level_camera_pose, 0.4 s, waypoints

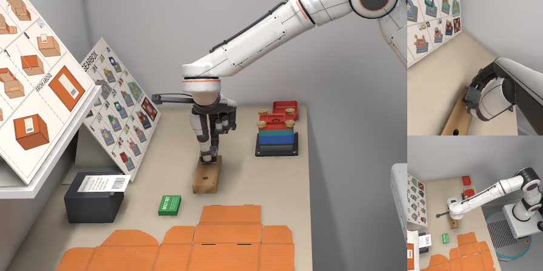R -60 821 1567, 0 100 0, 12 0 99, 36, tips 22 38 176, 33 96 178, 9 96 178, -14 59 81, -31 59 74. Base. Camera 1677, -4 44 90, 100 9 0
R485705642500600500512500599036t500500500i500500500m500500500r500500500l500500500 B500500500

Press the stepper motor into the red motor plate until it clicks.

R485704642500600500512500599021t503527492i498485496m499486495r499503498l500500499
